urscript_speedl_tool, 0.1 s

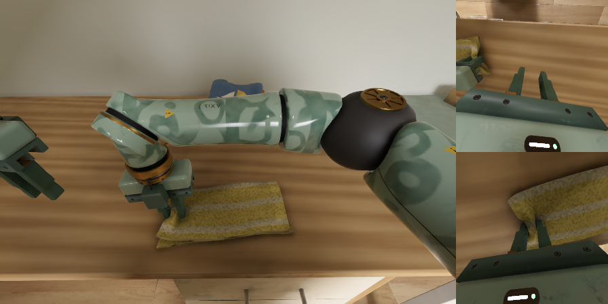R -109 346 221, 9 100 0, 99 -9 7, 20. L -301 247 199, 10 99 4, -98 9 17, 30. Base. Head 0 40. Camera 1162, 0 64 77, 100 0 0

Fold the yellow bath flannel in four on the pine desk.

speedl(in_tool([0.004, 0.000, -0.001, -0.03, 0.00, 0.00]), a=5) # right
rq_move(217) # right
speedl(in_tool([0.000, 0.000, 0.000, 0.00, 0.00, 0.00]), a=5) # left
rq_move(185) # left
set_base([0.000, 0.000, 0.00])
set_head([0.00, 0.00])
